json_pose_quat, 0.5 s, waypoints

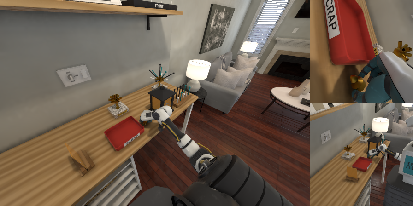R 531 -317 20, 44 -9 -89, 56 80 19, 15, tips 15 25 124, 15 66 125, 7 44 74, -10 40 66, -21 39 59. Base. Head -37 38. Camera 64 -57 625, 62 -47 -62, -61 -80 0
{"arm": {"position": [0.531, -0.317, 0.020], "rotation": [0.228, 0.311, 0.922, 0.026], "gripper": 0.015, "thumb": [0.015, 0.025, 0.124], "index": [0.015, 0.066, 0.125], "middle": [0.007, 0.044, 0.074], "ring": [-0.010, 0.040, 0.066], "little": [-0.021, 0.039, 0.059]}, "base": [0.000, 0.000, 0.000], "head": [-0.650, 0.664]}

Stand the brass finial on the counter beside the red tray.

{"arm": {"gripper": 0.000, "thumb": [0.017, 0.049, 0.117], "index": [0.018, 0.044, 0.118], "middle": [0.007, 0.044, 0.068], "ring": [-0.010, 0.040, 0.061], "little": [-0.020, 0.040, 0.055]}}
